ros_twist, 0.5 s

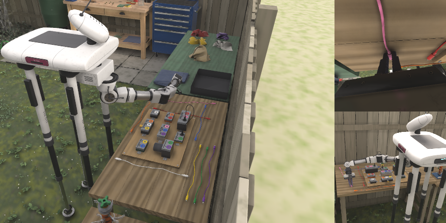R 433 552 816, -44 -9 -89, 21 -98 0, 11. Base. Camera 922 -1238 1984, -20 80 -57, 96 27 4

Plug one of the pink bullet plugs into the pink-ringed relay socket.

twist: {linear: {x: 0.000, y: -0.003, z: 0.057}, angular: {x: 0.00, y: -0.05, z: -0.03}}
gripper: {position: 0.000}
cmd_vel: {linear: {x: 0.000, y: 0.000}, angular: {z: 0.000}}
